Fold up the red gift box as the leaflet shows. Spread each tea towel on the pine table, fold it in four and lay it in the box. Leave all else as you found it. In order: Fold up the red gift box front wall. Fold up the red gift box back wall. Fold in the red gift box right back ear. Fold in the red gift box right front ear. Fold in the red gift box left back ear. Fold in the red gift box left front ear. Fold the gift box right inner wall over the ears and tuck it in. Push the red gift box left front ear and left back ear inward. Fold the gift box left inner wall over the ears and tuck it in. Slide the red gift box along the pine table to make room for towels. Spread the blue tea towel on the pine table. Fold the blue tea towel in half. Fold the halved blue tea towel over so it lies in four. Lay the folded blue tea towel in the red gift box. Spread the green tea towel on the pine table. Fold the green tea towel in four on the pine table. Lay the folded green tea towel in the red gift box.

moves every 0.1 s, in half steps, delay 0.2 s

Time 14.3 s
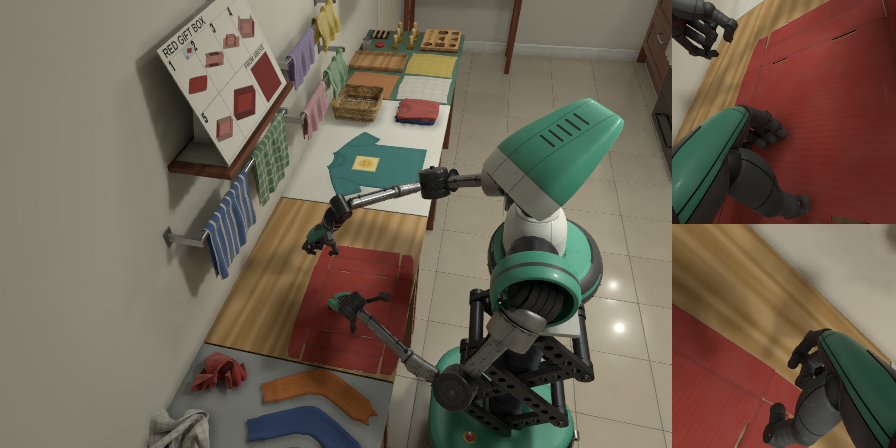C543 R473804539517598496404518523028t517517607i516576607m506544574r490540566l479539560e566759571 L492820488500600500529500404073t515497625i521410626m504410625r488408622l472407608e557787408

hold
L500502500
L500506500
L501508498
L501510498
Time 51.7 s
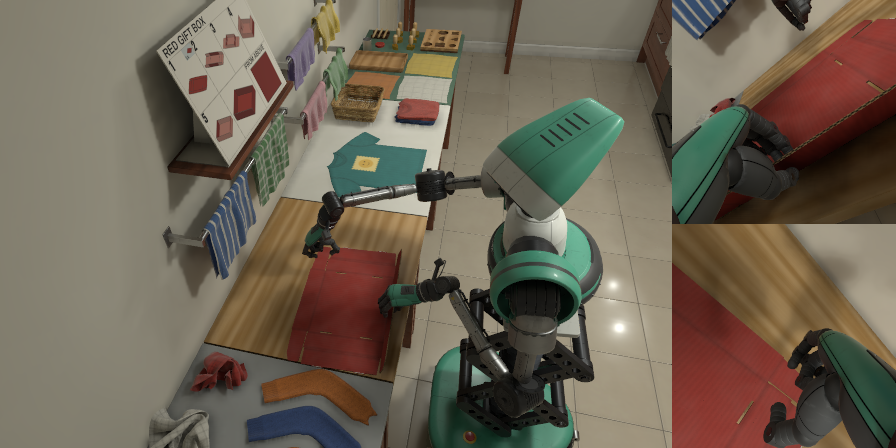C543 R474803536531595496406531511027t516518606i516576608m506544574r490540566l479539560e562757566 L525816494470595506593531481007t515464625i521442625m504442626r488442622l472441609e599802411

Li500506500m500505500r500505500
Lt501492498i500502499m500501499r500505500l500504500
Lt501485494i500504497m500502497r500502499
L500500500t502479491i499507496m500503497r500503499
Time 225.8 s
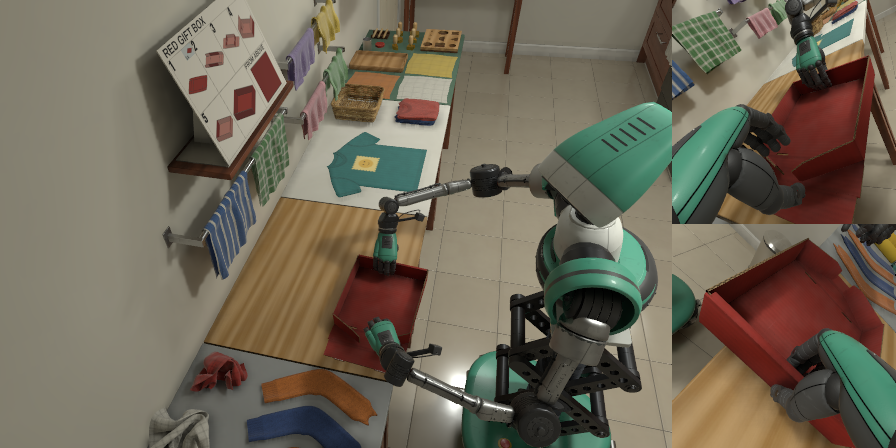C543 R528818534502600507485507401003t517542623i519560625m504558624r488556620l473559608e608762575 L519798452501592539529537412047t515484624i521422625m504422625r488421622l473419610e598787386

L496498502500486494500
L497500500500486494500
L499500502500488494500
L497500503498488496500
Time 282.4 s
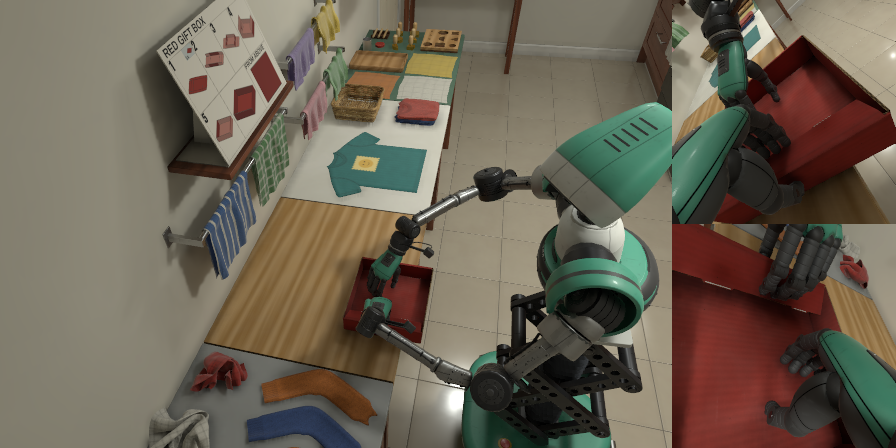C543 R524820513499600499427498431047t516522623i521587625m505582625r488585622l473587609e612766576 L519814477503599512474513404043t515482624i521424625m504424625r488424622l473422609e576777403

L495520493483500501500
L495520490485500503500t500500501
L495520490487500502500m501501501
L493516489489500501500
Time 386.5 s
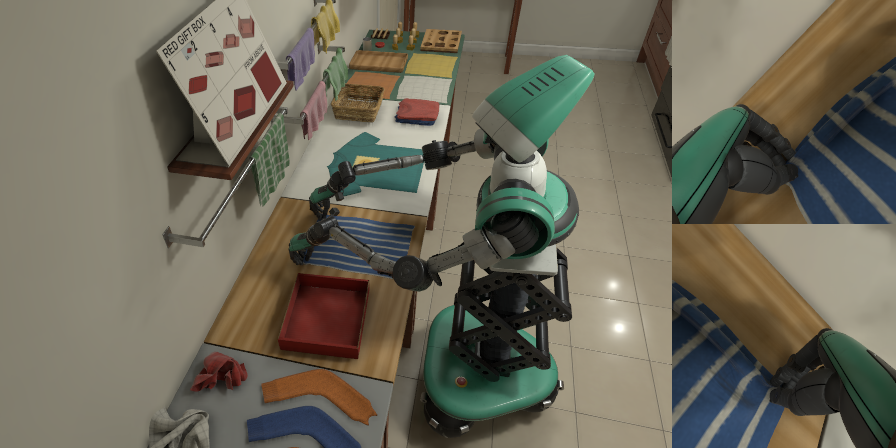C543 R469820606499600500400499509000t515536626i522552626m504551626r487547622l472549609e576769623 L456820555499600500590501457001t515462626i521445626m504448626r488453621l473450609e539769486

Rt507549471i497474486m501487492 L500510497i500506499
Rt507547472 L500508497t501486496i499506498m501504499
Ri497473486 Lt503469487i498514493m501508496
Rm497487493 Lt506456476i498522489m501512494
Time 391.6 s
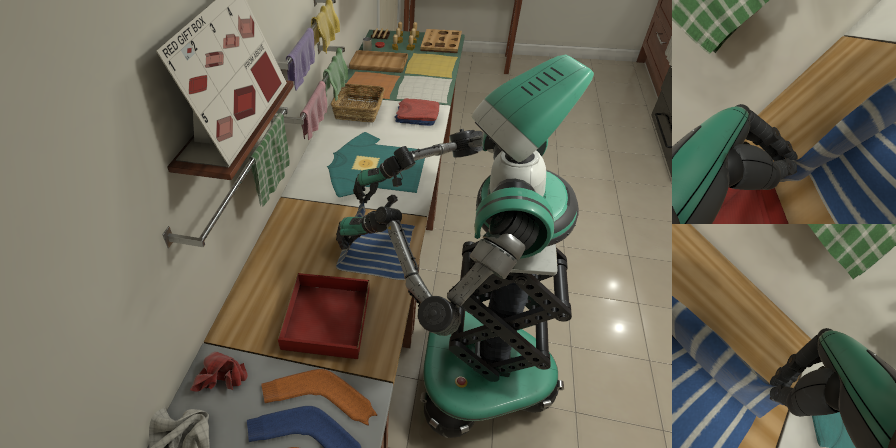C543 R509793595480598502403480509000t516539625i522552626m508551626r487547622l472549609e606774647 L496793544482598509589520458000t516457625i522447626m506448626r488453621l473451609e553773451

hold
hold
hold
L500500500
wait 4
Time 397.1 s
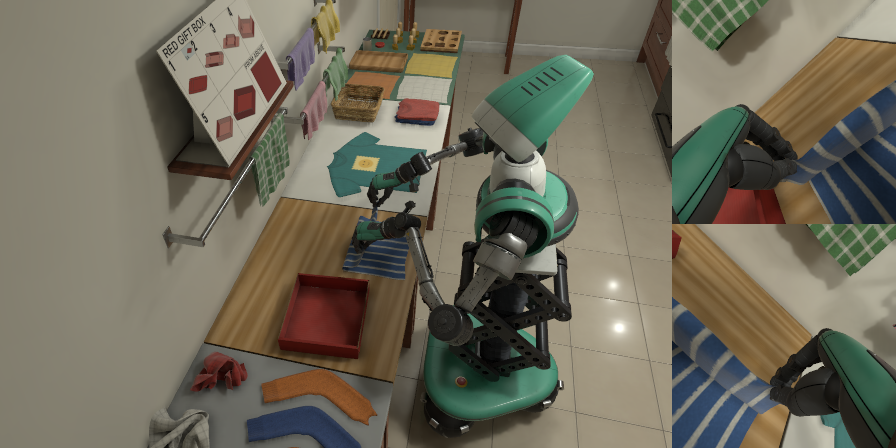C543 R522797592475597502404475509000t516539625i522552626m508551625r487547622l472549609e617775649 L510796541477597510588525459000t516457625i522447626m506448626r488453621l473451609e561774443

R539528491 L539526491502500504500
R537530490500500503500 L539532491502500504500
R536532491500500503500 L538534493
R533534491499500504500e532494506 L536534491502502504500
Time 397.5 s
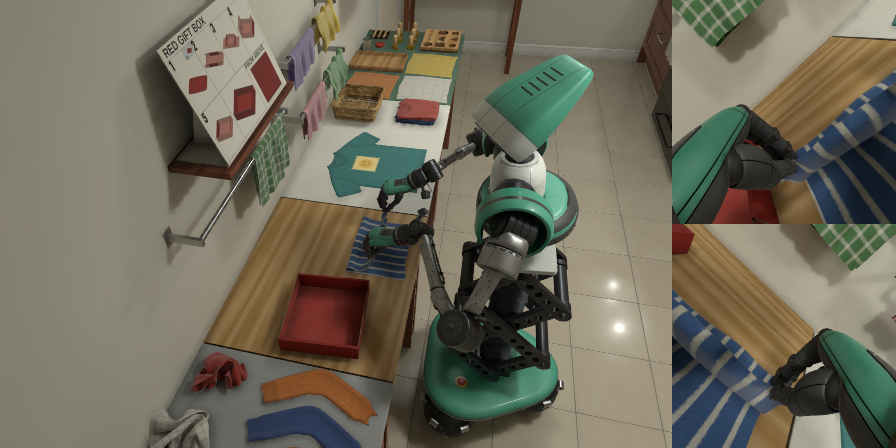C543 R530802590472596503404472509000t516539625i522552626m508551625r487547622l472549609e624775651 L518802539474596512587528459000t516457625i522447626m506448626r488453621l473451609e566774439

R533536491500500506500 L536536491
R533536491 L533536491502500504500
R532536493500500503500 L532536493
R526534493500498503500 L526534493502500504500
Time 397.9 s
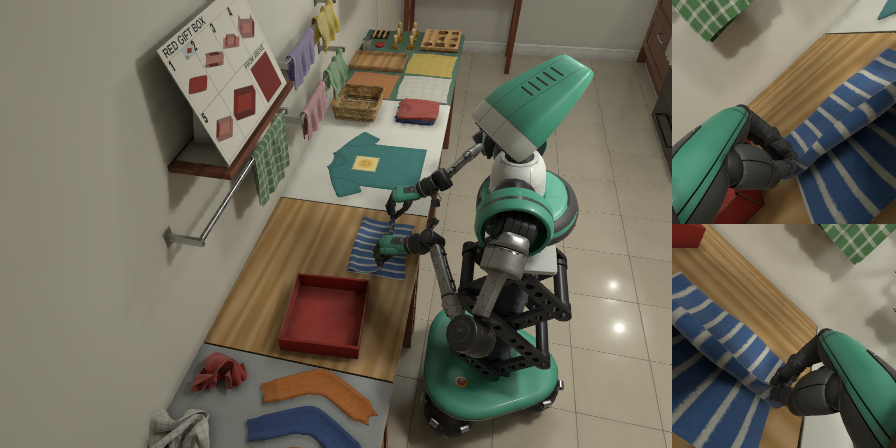C543 R537810589469595503405469509000t516539625i522552626m508551625r487547622l472549609e631775651 L525809537472595513586531459000t516457625i522447626m506448626r488453621l473451609e572775435

R521530494500500503500 L524532494
R517524496500500503500 L517526496
R513518498 L513518498502500501500
L507510498
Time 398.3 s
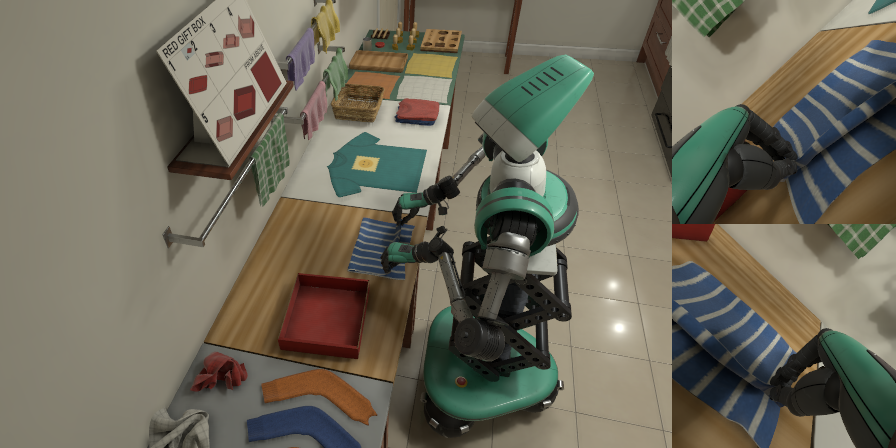C543 R542816587467594503406467509000t516539625i522552626m508551625r487547622l472549609e636775651 L530816536470594514585533460000t516457625i522447626m506448626r488453621l473451609e576776434

R503502500
R500500500
hold
hold
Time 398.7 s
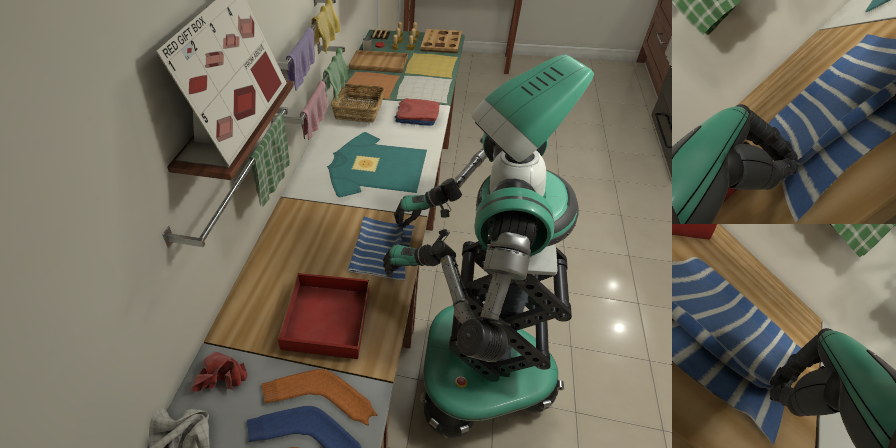C543 R543817587467594503406467509000t516539625i522552626m508551625r487547622l472549609e637775651 L531817536470594514585534460000t516457625i522447626m506448626r488453621l473451609e577776433

hold
Rt505541477i497477489m497490494r500502500l500502500 Lt505462477i497521489m499510494r500498501l499498500
Rt502519491i499494497m496502498r500508500l498509501 Lt502484491i499504497m498497498r499488502l498490501
Rt500491498i500516500m497516500r498526502l498521501 Lt499513499i499486499m498484500r499478501l499477501
Rt500479499i499520500m498518500r499524500l500525500 Lt499525500i499482500m499480500r499475501l500476500
Rt500474500i499521499m498518500r501518500l502518499 Lt500528501i499479499m500479500r501484499
Rt499483501m499512500r502507498 Lt500517501i500488500m500490500r501492499l501492499
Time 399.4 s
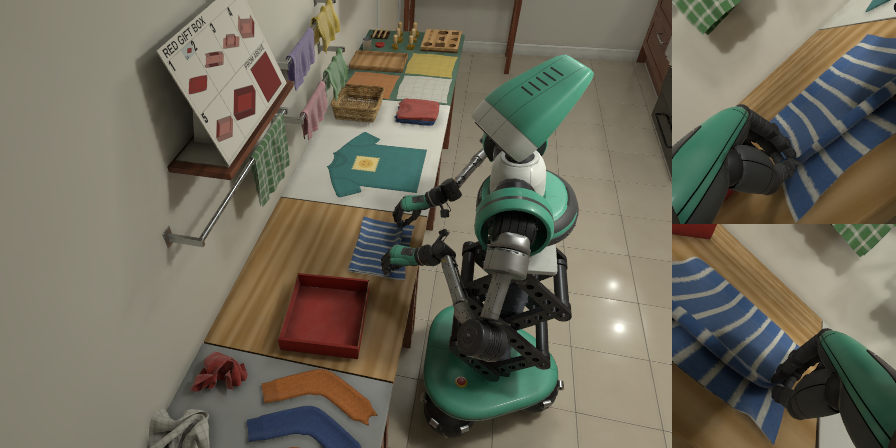C543 R543817587467594503406467509014t516535623i521563626m505564625r486568623l470567611e637775651 L531817536470594514585534460015t515465623i521436625m504435625r486433623l471431611e577776433

Rt499495500i500505499m499506500l501503499 Lt500505500i500496500
Lt500499500
Ri500499500 Lm500501500
Rl500501500 Li500501500
hold
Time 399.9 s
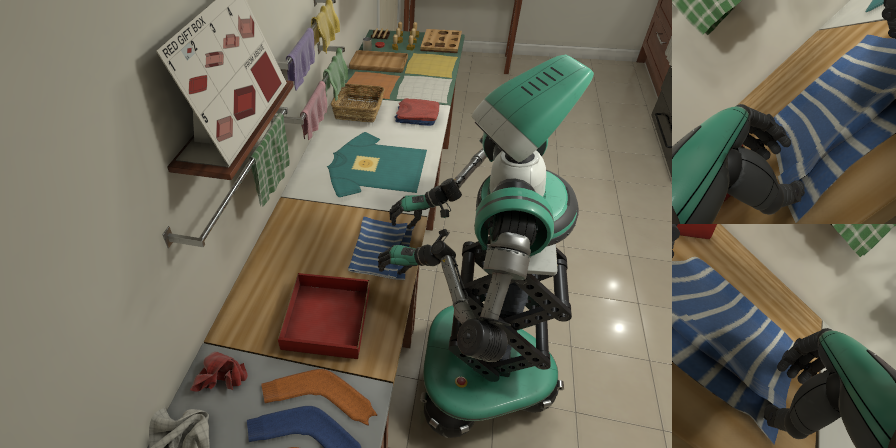C543 R543817587467594503406467509041t515519624i521574625m504575625r488575621l472577609e637775651 L531817536470594514585534460040t515481624i521426625m504426625r487425622l472423610e577776433

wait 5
R500496500 L500496500
R500490500 L500490500498500499500
R500482500500500497500 L499480502
R497474500500500494500 L496472502498500496500
R496468502501500493500 L496468502496500492500
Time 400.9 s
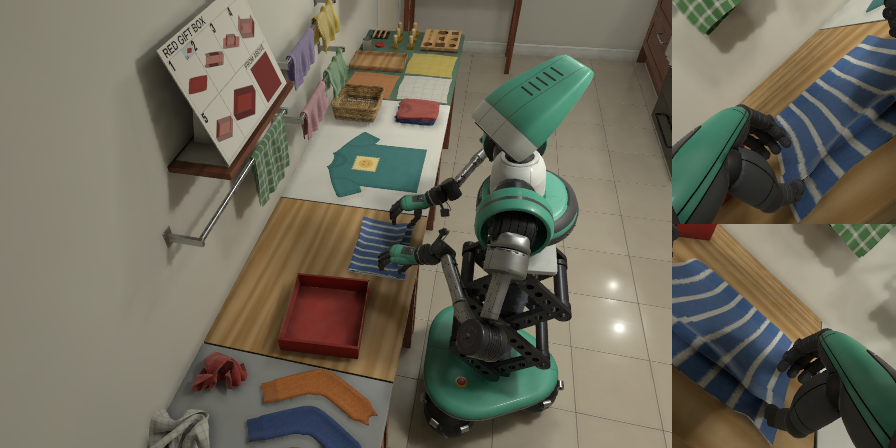C543 R543815587468595503406467509041t515519624i521574625m504575625r488575621l472577609e636774651 L531815536470594514585533460040t515481624i521426625m504426625r487425622l472423610e576776434

R494466500499500492500 L496472502496500492500
R496474499 L496482502
R497486500500500497500 L497492500
hold
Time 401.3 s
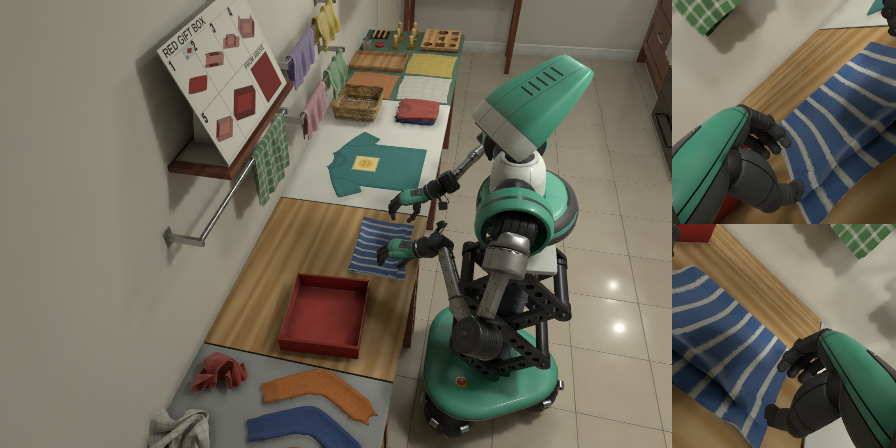C543 R542809587472596502404472509041t515519624i521574625m504575625r488575621l472577609e633774652 L530810536475596512587528459040t515481624i521426625m504426625r487425622l472423610e574775435

hold
hold
R499500502500500494500 L497498500497500495500
R496498502498498487500 L495496503495502488500e478496508
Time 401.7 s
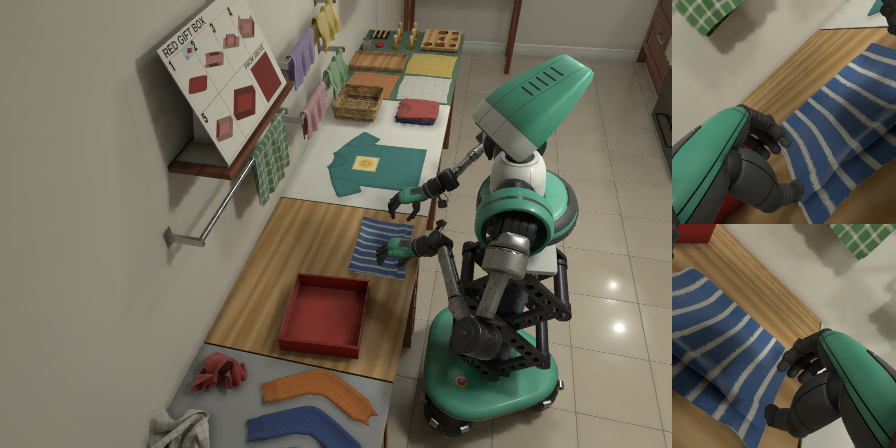C543 R542809587473596503404472509041t515519624i521574625m504575625r488575621l472577609e633774652 L530810536475596512587528459040t515481624i521426625m504426625r487425622l472423610e573775435

R493496502497496482500 L492494504493504484500
R490496502497494479500e468494504 L492494504491506479500
R492496501495494475500 L492492504489506475500
R493496499495494472500 L492492504489506473500
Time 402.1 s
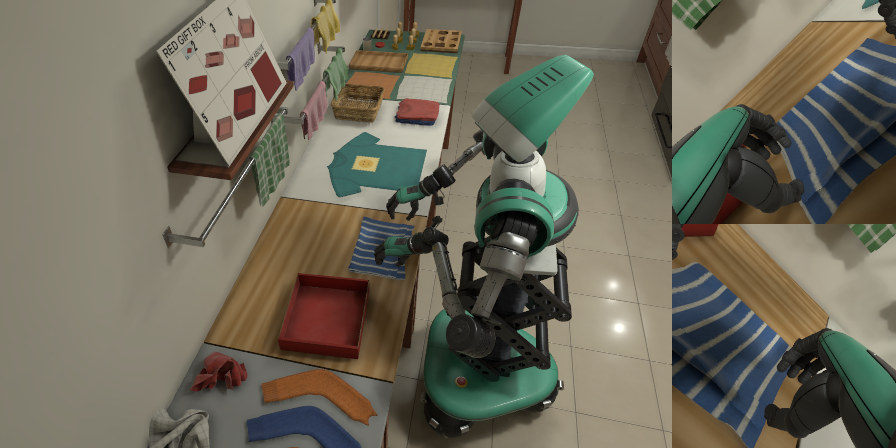C543 R541808588484599500401484507041t515519624i521574625m504575625r488575621l472577609e628774652 L529809536486599508588516456040t515481624i521426625m504426625r487425622l472423610e569774437

R493496499496494471500 L493494505489506473500
R491496498496494471500 L493496505489508475500
R491498498495494472500 L495496506489508475500
R491498498495494472500 L495496506489506473500
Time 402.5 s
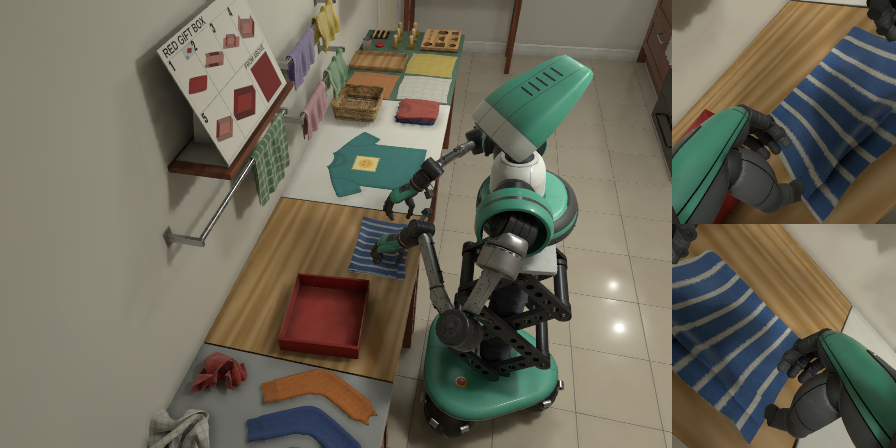C543 R540808587505600497400505502041t515519624i521574625m504575625r488575621l472577609e620774651 L529808537505600500587496451040t515481624i521426625m504426625r487425622l472423610e562775442

R494498498496494473500 L495498506489506473500
R494500498496492473500 L496500505488506474500
R494500495495494472500 L498500506488506474500
R494502495495494472500 L499500507491506474500
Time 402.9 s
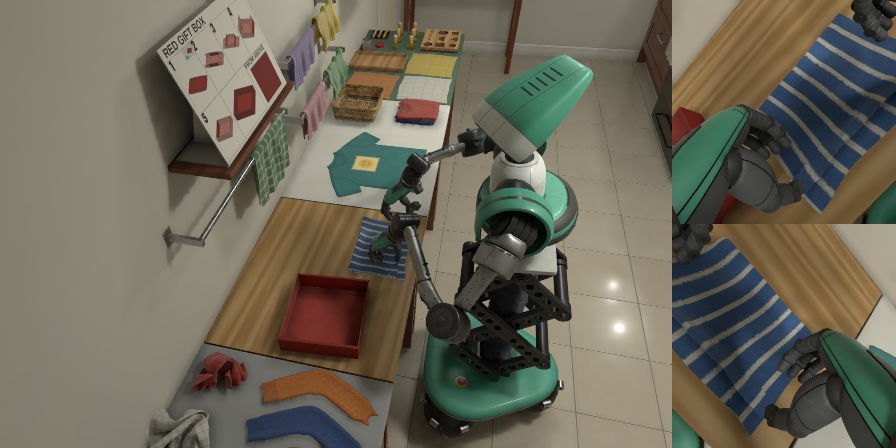C543 R540808587525597495403525497041t515519624i521574625m504575625r488575621l472577609e612775648 L528808538524597491582475448040t515481624i521426625m504426625r487425622l472423610e557775448

R495510493497494479500 L499508507493506481500
R499520492498496487500 L500520506495504488500
R502530491500500494500 L503532505
R504534493 L505536504
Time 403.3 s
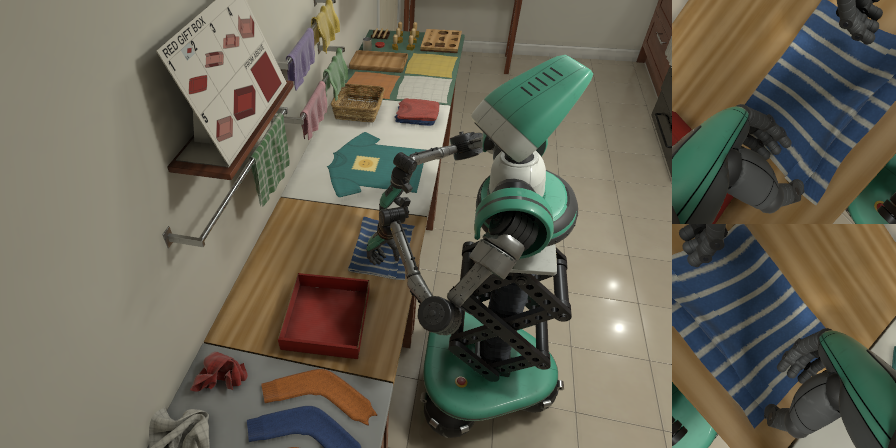C543 R539810585540591494409540492041t515519624i521574625m504575625r488575621l472577609e606776644 L528810539538591485575460447040t515481624i521426625m504426625r487425622l472423610e553776454

R503524497 L504524501
L502508501500500500500
hold
hold
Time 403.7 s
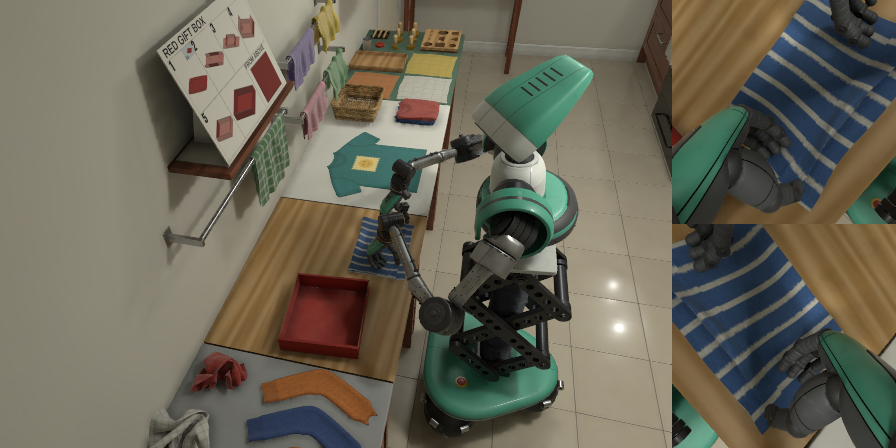C543 R540815584541591494409540492041t515519624i521574625m504575625r488575621l472577609e607778644 L529815540538591484574459447040t515481624i521426625m504426625r487425622l472423610e555778454

hold
R501500498 L501500498
hold
R503502500 L503502500
hold
R502502501 L501502498
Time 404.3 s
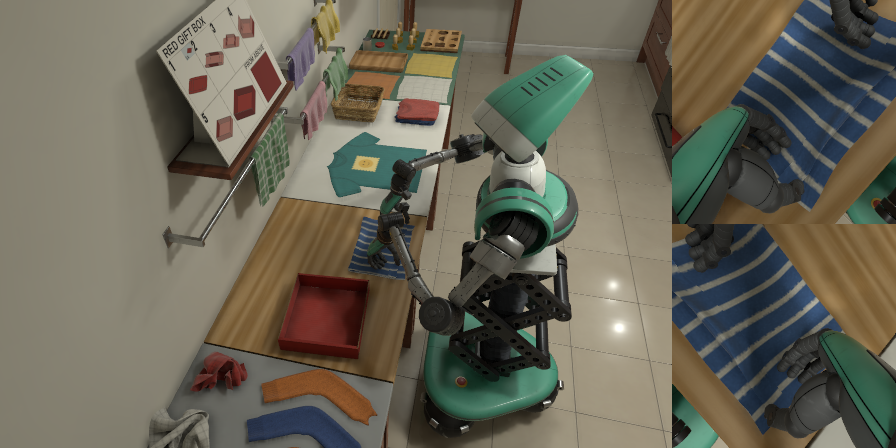C543 R540815584541591494409540492041t515519624i521574625m504575625r488575621l472577609e607778644 L529815539538591484574459447040t515481624i521426625m504426625r487425622l472423610e555778454

R500502500 L500502500
R501504498 L500502500
L503502500
R501502498 L503502500
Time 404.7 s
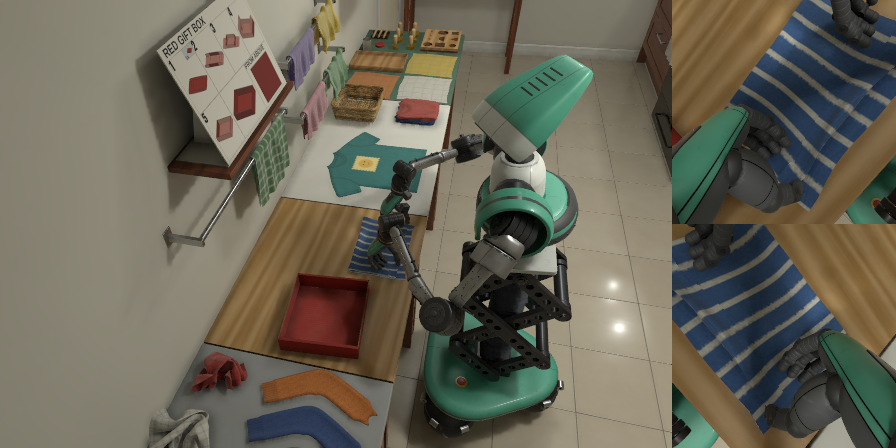C543 R540815584541591494409540492041t515519624i521574625m504575625r488575621l472577609e607778644 L529815539538591484574459447040t515481624i521426625m504426625r487425622l472423610e555778454

L501502498
hold
R502500501 L500500500
hold
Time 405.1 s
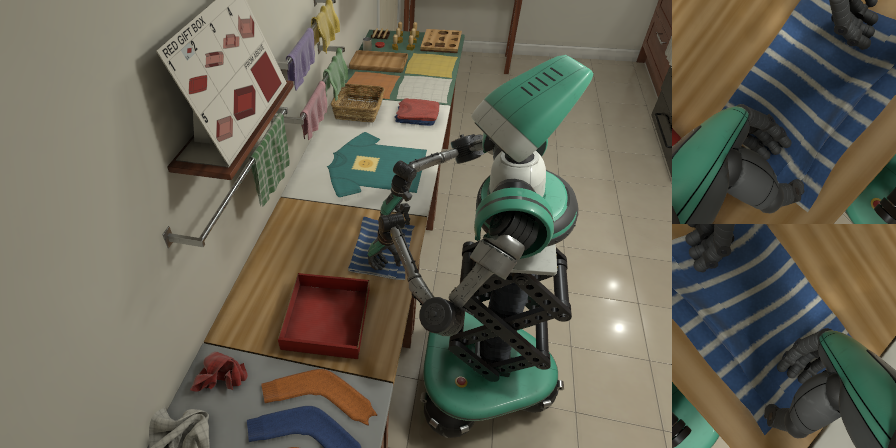C543 R540816584541591494409540492041t515519624i521574625m504575625r488575621l472577609e607778644 L530816539538591484574459447040t515481624i521426625m504426625r487425622l472423610e555778454

hold
hold
L500500500
R501502498 L501502498
hold
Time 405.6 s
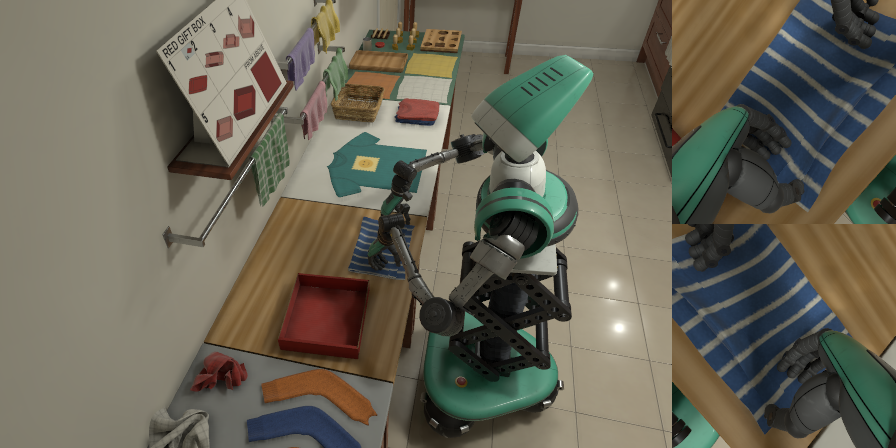C543 R541816584541591494409540492041t515519624i521574625m504575625r488575621l472577609e608778644 L530816539538591484574459447040t515481624i521426625m504426625r487425622l472423610e555778454

R501502498 L503502500
R502502501
R503504500 L503502500
L501502498
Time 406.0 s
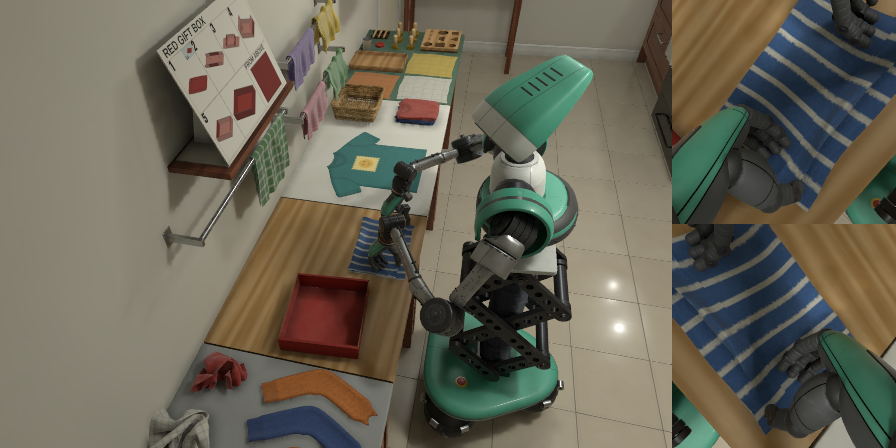C543 R541817584541591494409540492041t515519624i521574625m504575625r488575621l472577609e608778644 L530816539538591484574459447040t515481624i521426625m504426625r487425622l472423610e556778454

R501502498 L501502498
L500502500
R502502501 L500502500
R502502501 L500502500
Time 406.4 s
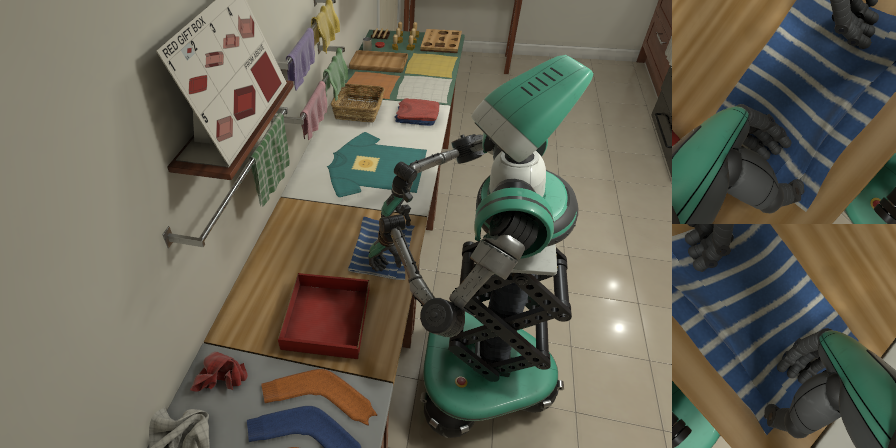C543 R541817584541591494409540492041t515519624i521574625m504575625r488575621l472577609e608778644 L530817539538591484574459447040t515481624i521426625m504426625r487425622l472423610e556778454

R503502500 L501502498
R501502498 L501502498
R501504498m500499500 L503502500
hold
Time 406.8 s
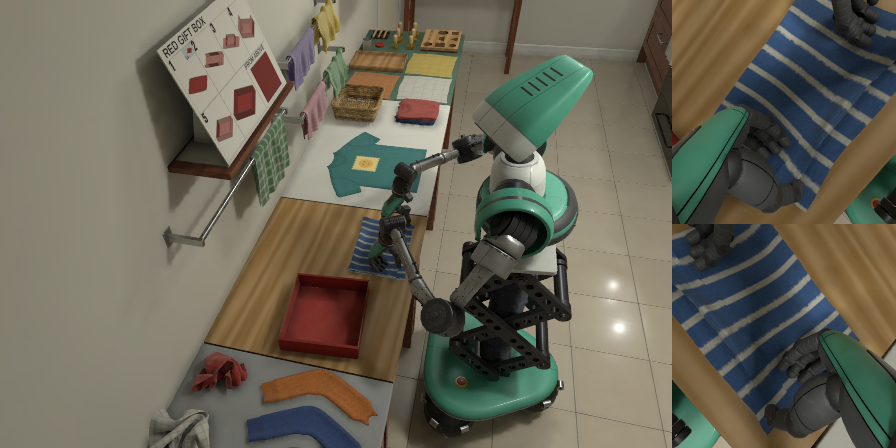C543 R541818584541591494409540492041t515519624i521574625m504575625r488575621l472577609e608779644 L530817539538591484574459447040t515481624i521426625m504426625r487425622l472423610e556778453

Rm500500501 L501502498
Ri501501500
L500500500
hold
R502502501m501502501
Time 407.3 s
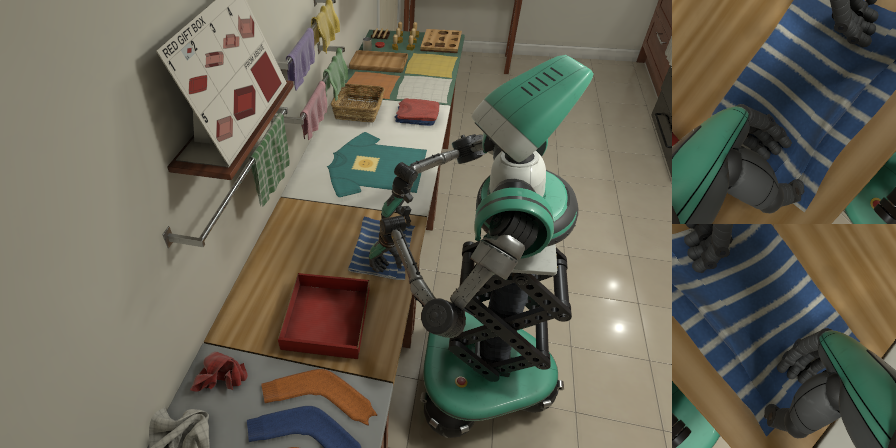C543 R541818584540591494409540492040t515519624i521574625m504573625r488575621l472577609e608779644 L531818539538591484574459447040t515481624i521426625m504426625r487425622l472423610e556779453

Ri500502501
R503498500 L500498500
R503496500 L501496498
R503496500m500502500 L503494500
R504494498 L503494500
R505496497i500499500m499500500 L506496500
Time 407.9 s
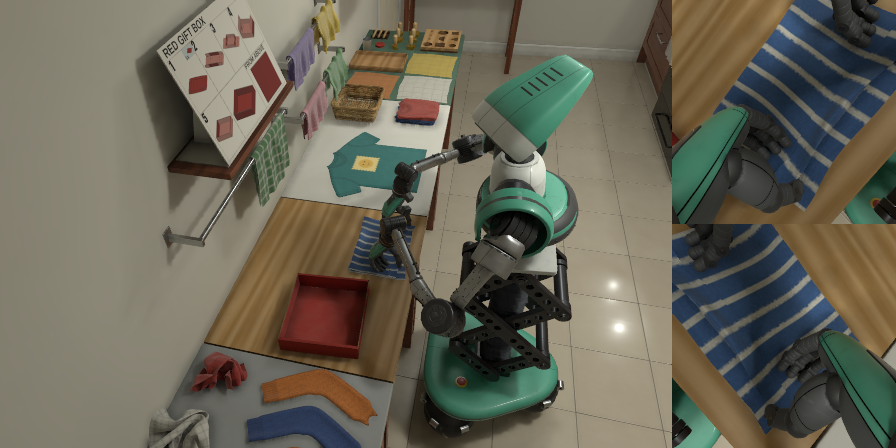C543 R542817584541591494409540492041t515519624i521575626m505575626r488575621l472577609e609778644 L531817539538591484574459447040t515481624i521426625m504426625r487425622l472423610e556778453

R507498498 L507498498
R510498498 L508500496
R510498498 L511500496
R511500496 L513500498
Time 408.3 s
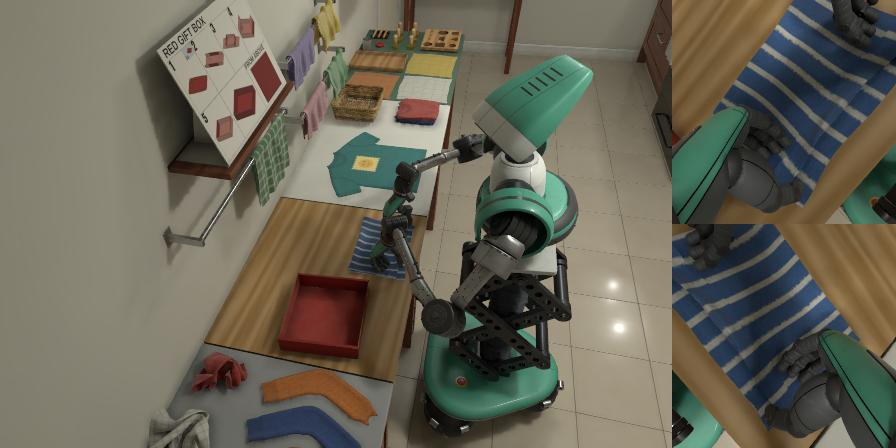C543 R543817583541591494409540492041t515519624i521574626m504575626r488575621l472577609e609778644 L532817539538591484575459447040t515481624i521426625m504426625r487425622l472423610e557778453

R514500496 L514500496
R517498496 L517500496
R517498496 L517498496
R517500496 L517500496
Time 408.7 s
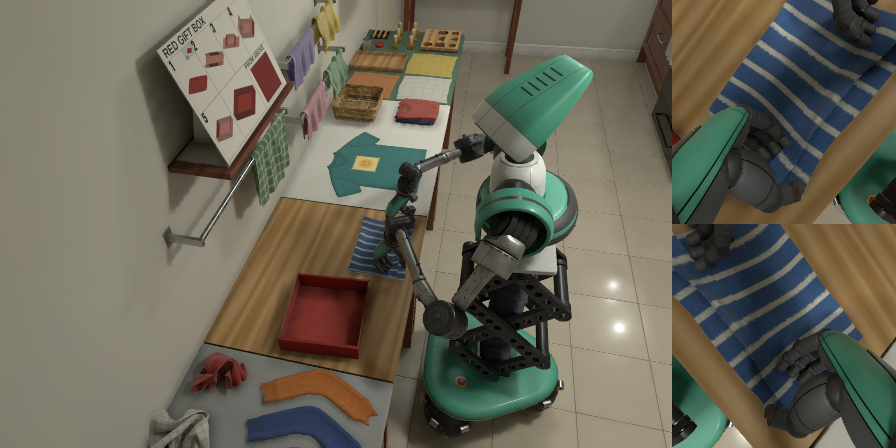C543 R546817583541591494409540492041t515519624i521574626m504575626r488575621l472577609e611778645 L535817538538591484574459447040t515481624i521426625m504426625r487425622l472423610e558778451

R514500496 L514500496
R511500496 L513500498
R510500498 L510500498
hold
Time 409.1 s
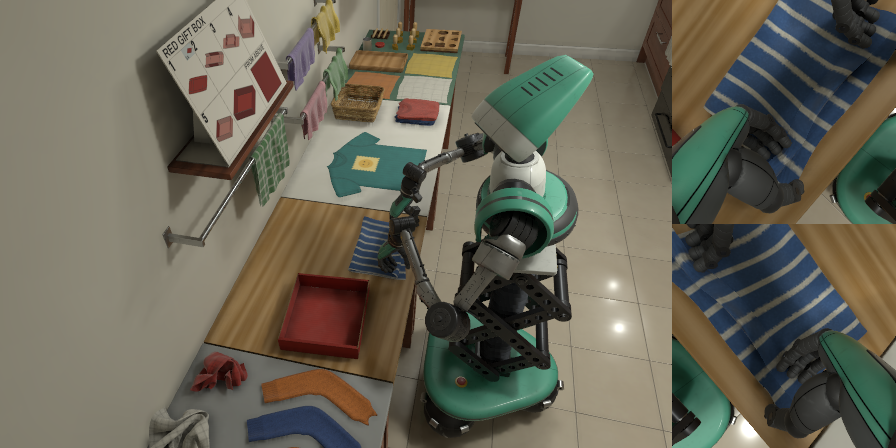C543 R549817582541591494409540492041t515519624i521574626m504575626r488575621l472577609e612778646 L538817537538591484575460447040t515481624i521426625m504426625r487425622l472423610e559779450

L501498498
hold
hold
R504498498 L506500500
R511498496 L510500498
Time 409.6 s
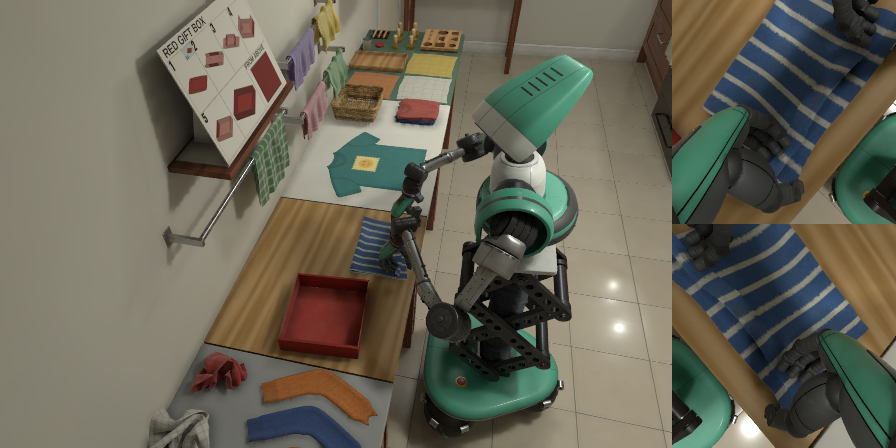C543 R549817582541591494409540492041t515519624i521574626m504575626r488575621l472577609e613778646 L539817537538591484574459447040t515481624i521426625m504426625r487425622l472423610e559778450

R514500496 L514500496
R517500496 L515500494
R517498496 L518500494
R517498496 L518500494
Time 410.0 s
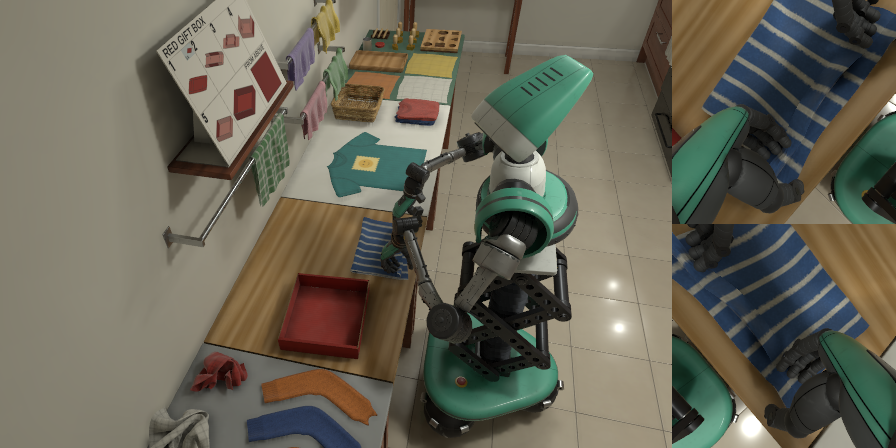C543 R552817581541591494409540493041t515519624i521574626m504575626r488575621l472577609e614778646 L541817536538591484574459447040t515481624i521426625m504426625r487425622l472423610e560779449

R517500496 L515500494
R517500496 L514498496
R513500498 L514498496
R510500498 L511500496
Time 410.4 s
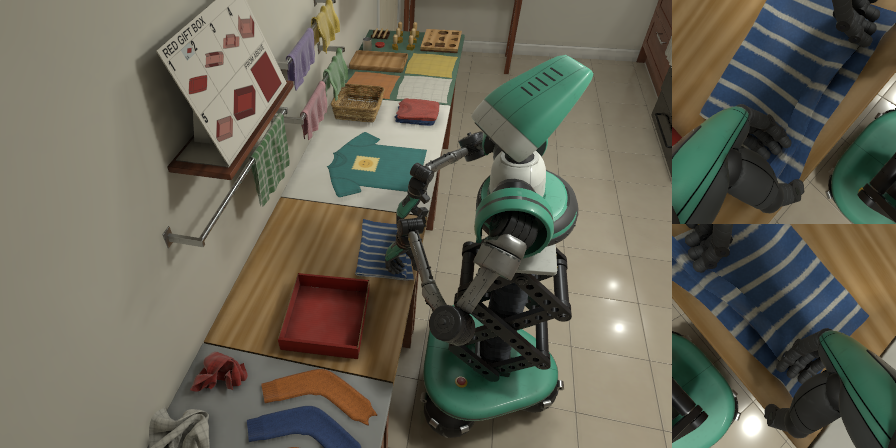C543 R555817580541591494409540492041t515519624i521574626m504575626r488575621l472577609e616778647 L544817535538591484575460447040t515481624i521426625m504426625r487425622l472423610e561778447

R508498496 L508500496
R507498498 L507498498
R506494500 L507494498
R506488500 L504488498
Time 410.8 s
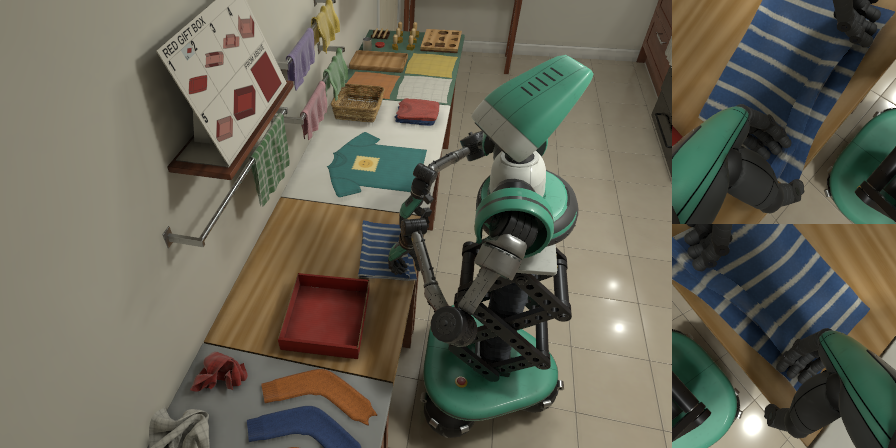C543 R557816580541591494409540492041t515519624i521574626m504575626r488575621l472577609e617778647 L546817534538591484574459447040t515481624i521426625m504426625r487425622l472423610e562778446

R504484498 L504486498
R501486498 L503484500
R501488498 L500488500
R501490498 L500490500
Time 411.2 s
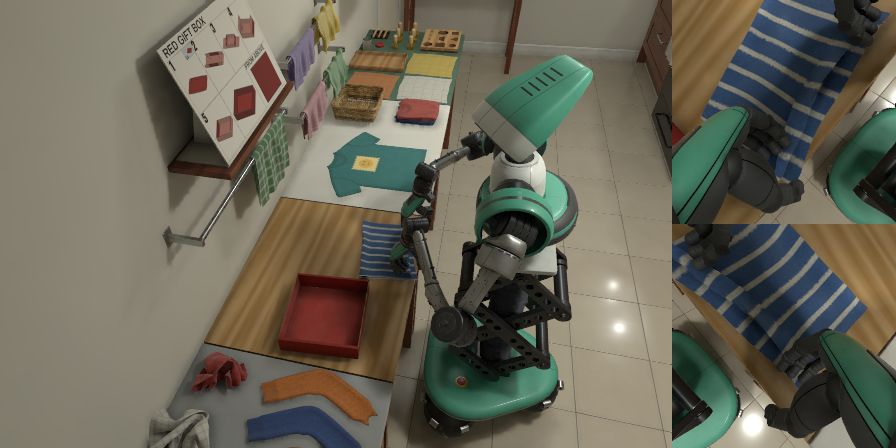C543 R558814580541591494409540493041t515519624i521574626m504575626r488575621l472577609e617778648 L547815534538591484574459447040t515481624i521426625m504426625r487425622l472423610e562778446

R500494500
hold
hold
hold
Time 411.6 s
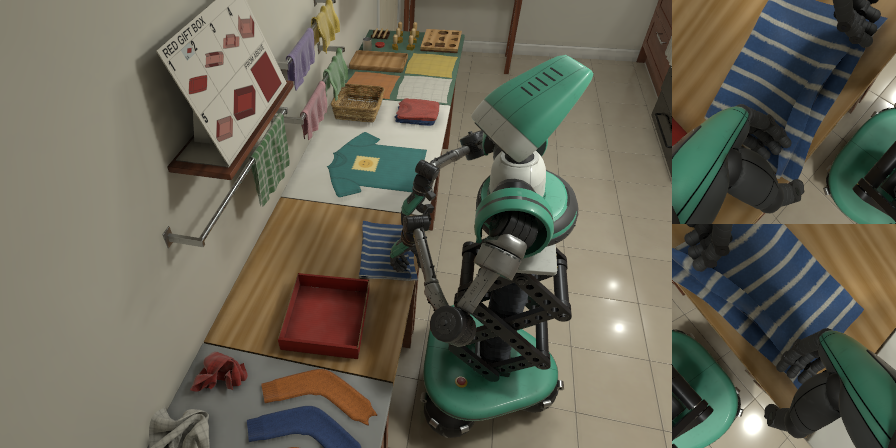C543 R558813579541591494409540492041t515519624i521574626m504575626r488575621l472577609e617777648 L547813534538591484574459447040t515481624i521426625m504426625r487425622l472423610e561778446

R493498502500498503500t500495500i500505499m500505499r500506500l500505500 L493498502500500503500t500506500i500494500m500494500r500494500l500494500
R483496504500498506500t500489500i500511499m500510499r500511500l500511500 L485496503502498507500t500511500i500489500m500488500r500488500l500489500
R474494507502498507500t500484501i500516500m500515500r500516500l501512500 L478494505504498508500t500516500i500484500m500484500r500485500l500486499
R467494509501498508500t500483500i500517500m500517500r500516500l501512498 L474494507505498510500t500517500i500484500m500484500r500484499l500487497
R462494507501498511500r500511500 L471494507505498512500l500491497
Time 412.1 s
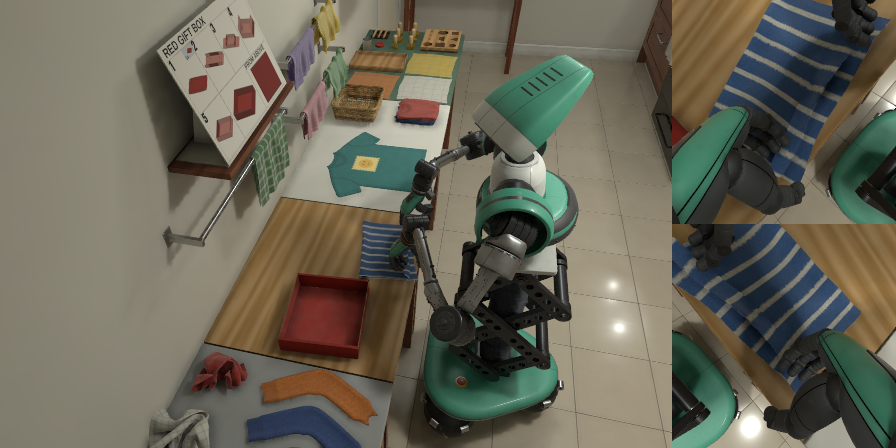C543 R556812580538592494408538492055t515512624i521582625m504582625r488582621l472585609e615777647 L545813535536592485576462447055t515488624i521418626m504418625r487417622l472414610e561777446

R461494509502496513500r500506500l500506497 L469494505505498512500
R461496509502496513500l499504498 L469496505505498512500r500498500
R461496509501498511500 L471498507505498512500
R463498510502498513500 L472498505504498514500
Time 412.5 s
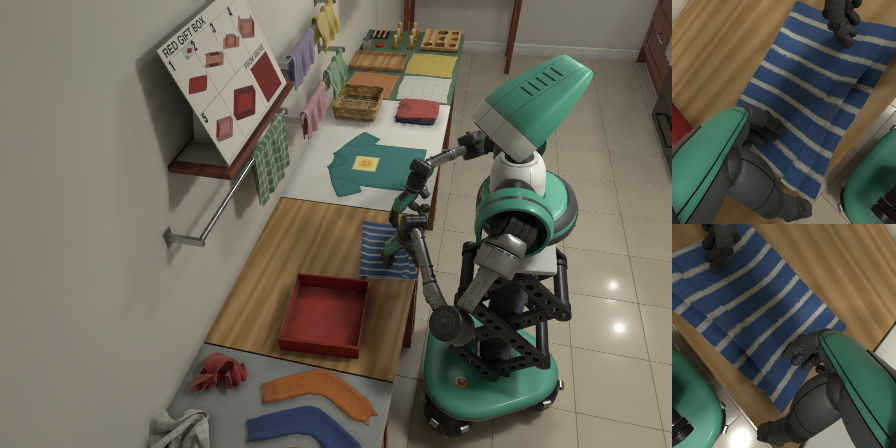C543 R548811582531595496405531490083t514498624i521596625m504596625r488596622l473594607e613777647 L539812536528595489579470447082t515502624i521405626m504405625r487404621l472403606e560777446

R464498509501496514500 L472498505504498514500
R464500509501496514500 L473500504505498512500
R462502507501498514500 L473502504505498512500
R462502507501498514500 L473504504504498514500
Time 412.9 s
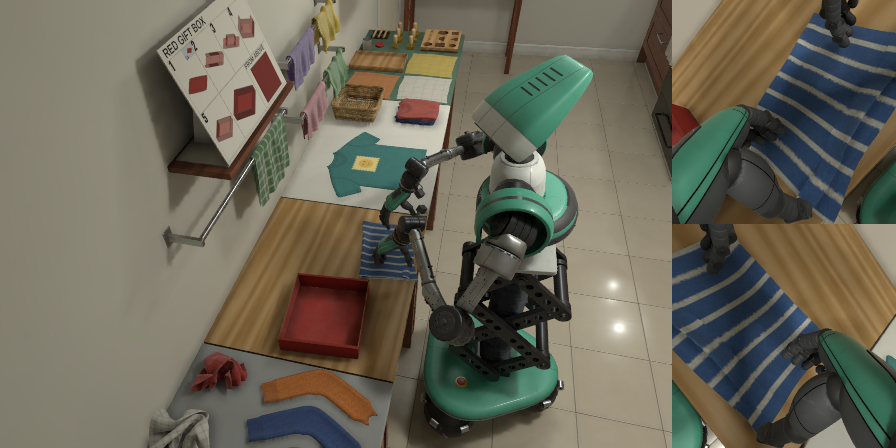C543 R539811584523597498403522488083t514498624i521596625m504596625r488596622l473594607e612777647 L532811537519598492583480447083t515502624i521405626m504405625r487404621l472403606e561777446

R462504507501498517500 L475504505504500514500
R464506509501498517500 L476504506507500514500
R468508507501498514500 L478504505507498514500
R472508505501496514500 L479506503504498514500
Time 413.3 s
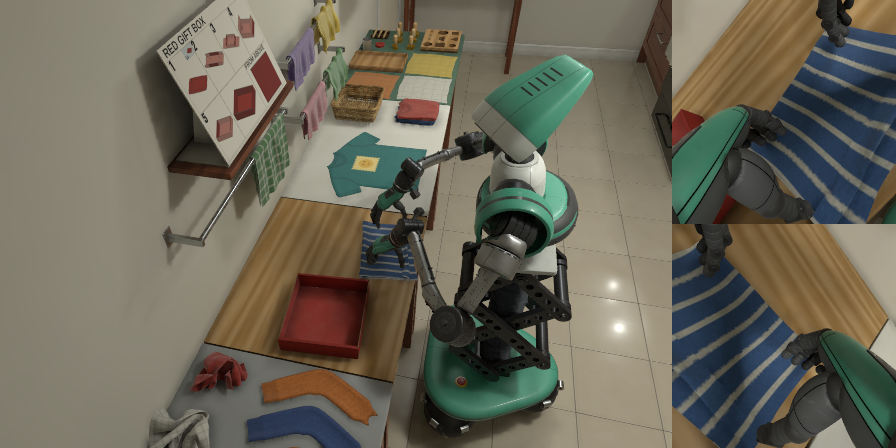C543 R531812585512599499402512487083t514498624i521596625m504596625r488596622l473594607e611777646 L526812538510599496584489447083t515502624i521405626m504405625r487404621l472403606e561777445

R475510505501496514500 L482510503502498513500
R482516506501498511500 L486514504505500510500
R488518505501500508500 L490518502503500505500
R492520504500500506500 L492518501502500504500
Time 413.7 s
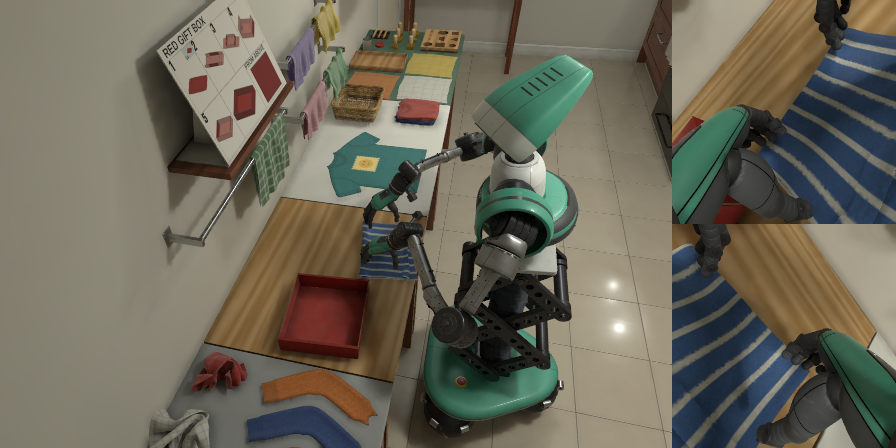C543 R524814586502600500401502484083t514498624i521596625m504596625r488596622l473594607e612778646 L522814539501600499586499448083t515502624i521405626m504405625r487404621l472403606e563777444

R494518500499500504500 L494516500
R497510500 L497512500
hold
hold
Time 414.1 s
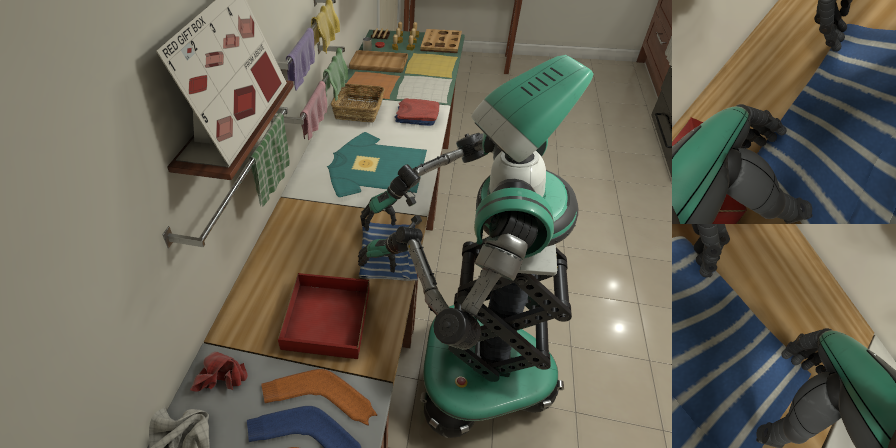C543 R522818587499600500401499484083t514498624i521596625m504596625r488596622l473594607e613779645 L520818540499600500585501448083t515502624i521405626m504405625r487404621l472403606e564778444

R500500500
hold
R500506500 L500504500
R500510500 L500510500
R500512500 L500512500
